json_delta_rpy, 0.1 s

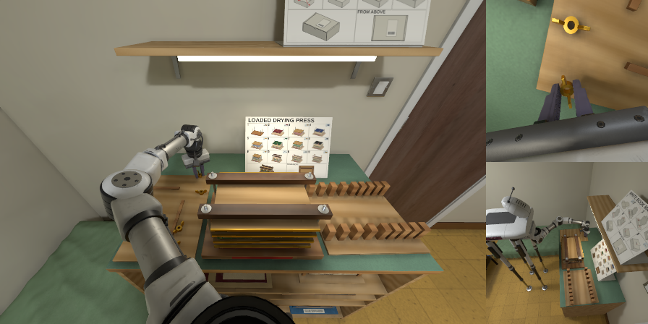R 855 209 51, -1 0 -100, -50 86 0, 20. Base. Head 0 39. Camera 256 0 613, 78 0 -63, 0 -100 0

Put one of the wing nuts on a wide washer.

{"arm": {"position": {"x": -10.8, "y": 1.9, "z": 24.9}, "grip": 0.00}}
